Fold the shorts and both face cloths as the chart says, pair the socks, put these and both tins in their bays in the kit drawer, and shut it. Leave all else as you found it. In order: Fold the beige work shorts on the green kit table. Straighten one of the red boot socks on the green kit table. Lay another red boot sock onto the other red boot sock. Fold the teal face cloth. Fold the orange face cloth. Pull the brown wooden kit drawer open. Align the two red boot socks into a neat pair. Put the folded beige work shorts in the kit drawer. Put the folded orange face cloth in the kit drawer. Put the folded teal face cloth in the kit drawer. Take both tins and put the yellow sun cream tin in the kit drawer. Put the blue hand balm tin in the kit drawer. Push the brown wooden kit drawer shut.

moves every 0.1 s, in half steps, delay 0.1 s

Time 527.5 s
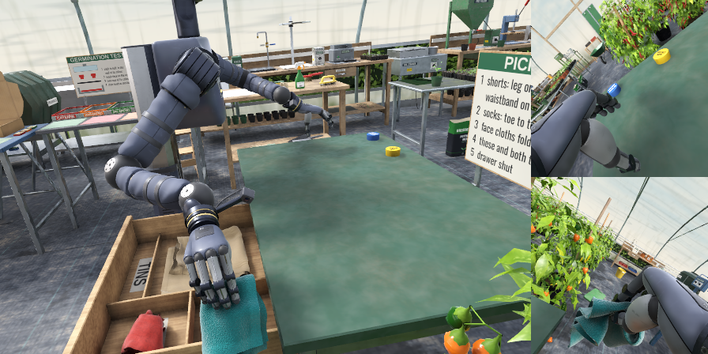C523 R473604367525582448512444418006t509532625i521550626m504556627r487551622l472549609e397578465 L548603619526597503404526487088t515505624i521402626m504401626r487401622l473401605e466549681

R485560499
R491554500
R496540500
R500520500
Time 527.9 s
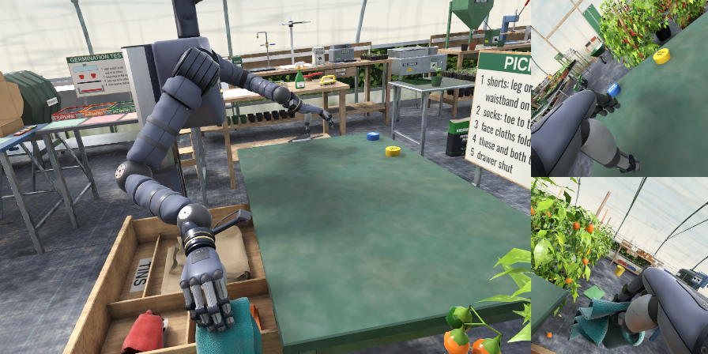C523 R471615367525582448511444418006t509532625i521550626m504556627r487551623l472549609e401584471 L548603619526597503404526487088t515505624i521402626m504401626r487401622l473401605e466549681

hold
hold
hold
R500500500
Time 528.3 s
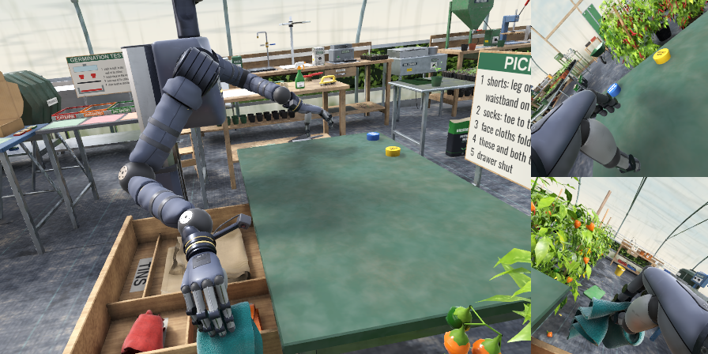C523 R470617367525582448511444418006t509532625i521550626m504556627r487551623l472549609e402585472 L548603619526597503404526487088t515505624i521402626m504401626r487401622l473401605e466549681

hold
hold
hold
hold
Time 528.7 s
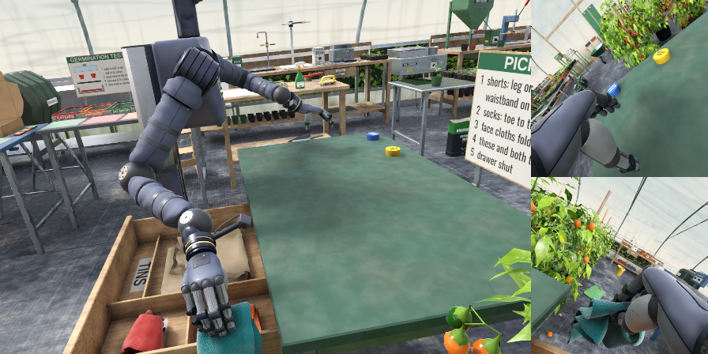C523 R470617367525582448511444418006t509532625i521550626m504556627r487551623l472549609e402585472 L548603619526597503404526487088t515505624i521402626m504401626r487401622l473401605e466549681

hold
hold
hold
R499500506
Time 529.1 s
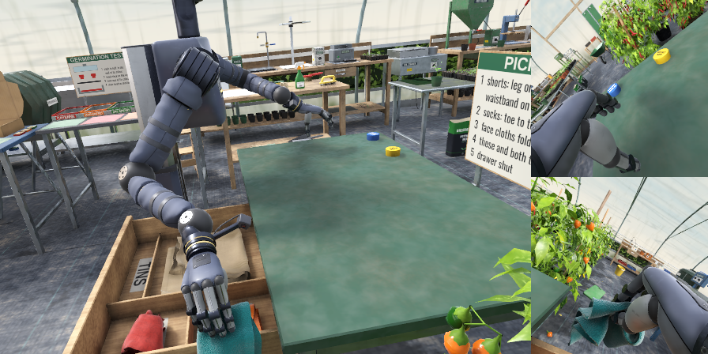C523 R471617367525582448511444418006t509532625i521550626m504556627r487551623l472549609e402585472 L548603619526597503404526487088t515505624i521402626m504401626r487401622l473401605e466549681

R497502514502500501500
R496506525
R497506532503500499500t509531489i499484493m500489495e486498520
R496510534504500500500t509533487i498483492m500488494e485498521
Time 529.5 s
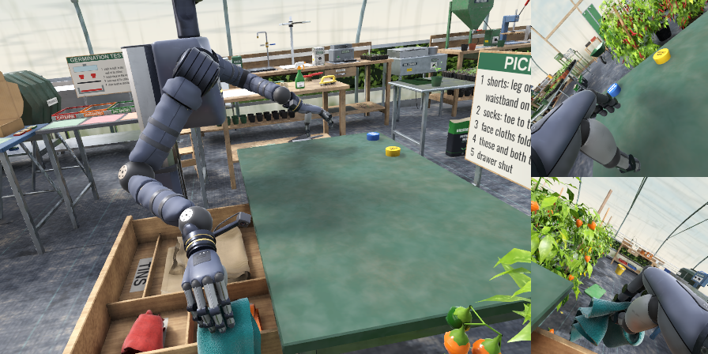C523 R470618371524582449511445417006t509532625i521550626m504556627r487551623l472549609e401585474 L548603619526597503404526487088t515505624i521402626m504401626r487401622l473401605e466549681

R495512536t508526492i500487495m500490496r501496498e489502526
R495514536504500500500t508519495i501490496m501492497e492504530
R495516536504500500500e493502528
R496516534504500500500t507521494i498490496m501491496e494500526
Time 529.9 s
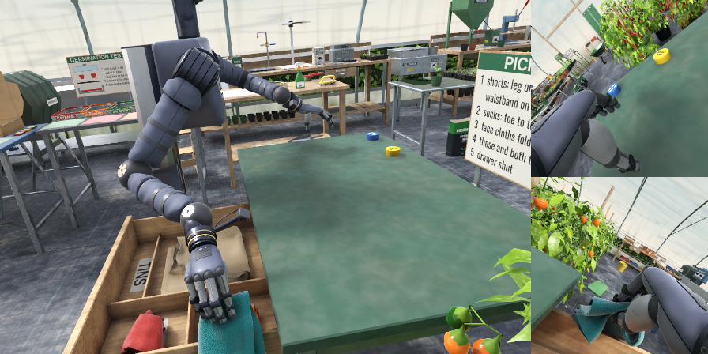C523 R469621379524584451511448415007t510531625i522549625m504556627r487550622l472549609e398585480 L548603619526597503404526487088t515505624i521402626m504401626r487401622l473401605e466550681

R496520534506500501500
R496524534506500501500
R496524531506500501500r501497499
R497526528506500501500
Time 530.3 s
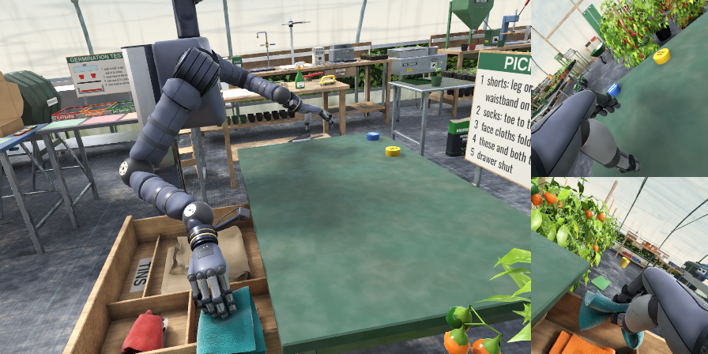C523 R468626387524586455512451413007t509530625i522549625m504555627r487550622l472549609e397586485 L548603619526597503404526487088t515505624i521402626m504401626r487401622l473401605e466549681

R498526526506500501500
R496530525508500502500
R497532523508500502500e493494501
R496534521509500500500e487490494
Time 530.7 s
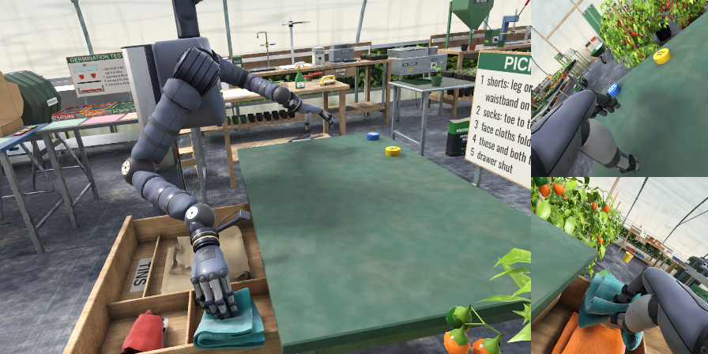C523 R468632393523589460512456411007t510530625i522549625m504555627r488550622l472549609e397586490 L548603619526597503404526487088t515505624i521402626m504401626r487401622l473401605e466549681

R497534519509500500500e493494496
R498532521508500502500e497498501
R497532523508500502500e493494496
R497530523511500501500e489488490
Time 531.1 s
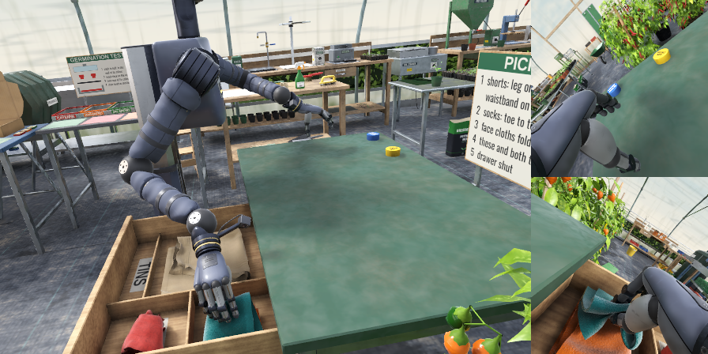C523 R467639398522591465513462408007t510530625i522548625m504555627r488550622l472549609e395585489 L548603619526597503404526487088t515505624i521402626m504401626r487401622l473401605e466550681

R497530523511500501500e491490491
R497526523511500501500e493494496
R496522522511500501500e494494499
R496516521508500502500e496494500
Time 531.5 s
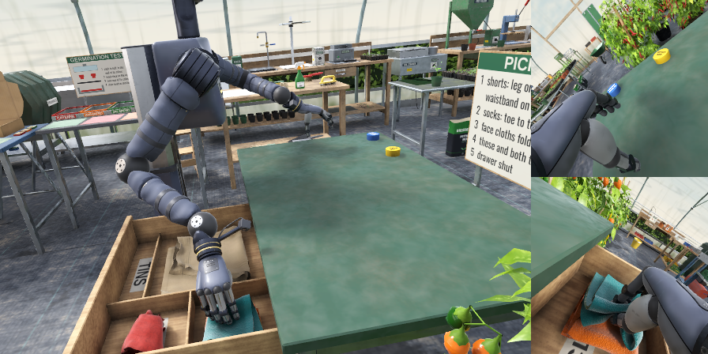C523 R466646403522594472513469406007t510530626i522548625m504555627r488550622l472549609e394583488 L547603619526597503404526487088t515505624i521402626m504401626r487401622l473401605e466550681

R497510514506500501500
R498506508t507524493i498491496
hold
Rt507527492i498490496r500497498
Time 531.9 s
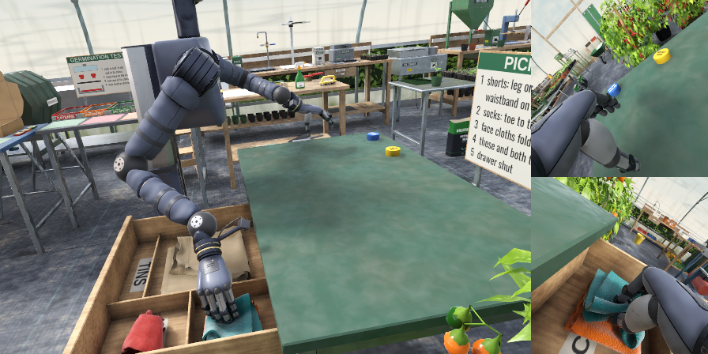C523 R466648406521595476513472405007t509529626i521548625m504554626r488550622l472549609e393582488 L547603619526597503404526487088t515505624i521402626m504401626r487401622l473401605e466549681

Rt508530490i499489495m501491496
Rt508533489i499487495r500496498
Rt509535487i499485493m501490495
Rt508538485i497484492m500489495r501496498
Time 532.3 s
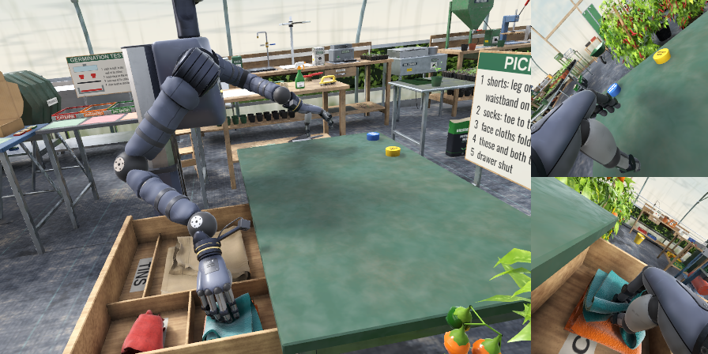C523 R466648406521595476513473405006t510530626i523548625m505555626r487550622l472549609e393582488 L547603619526597503404526487088t515505624i521402626m504401626r487401622l473401605e466549681

Rr501496498
hold
hold
Ri498483492
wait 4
Rt508528490i500490496m501495497r500502500l498505501
Rt506506497i501510501m500510499r500515501l497519502
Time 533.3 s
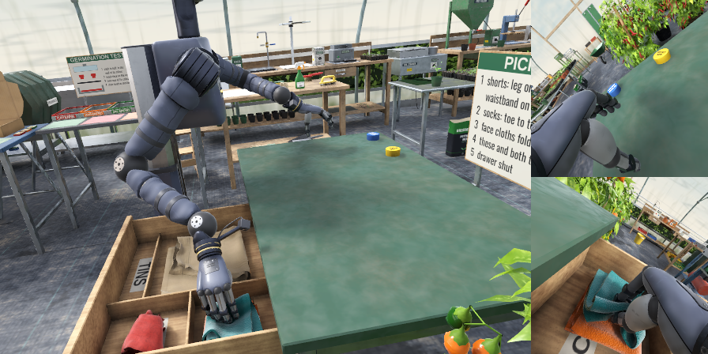C523 R466648406521595476513473405006t509531626i520549625m504555626r487549622l472549609e393582488 L548603619526597503404526487088t515505624i521402626m504401626r487401622l473401605e466549681

Rt506487499i500524501m500518499r500527501l499527501
Rt505482499i499525500m500521499r500527500l502525499
R501500498t503480500i498521498m501519499r501520498
Rt501491500i499512499m500511500r501509498l502507498
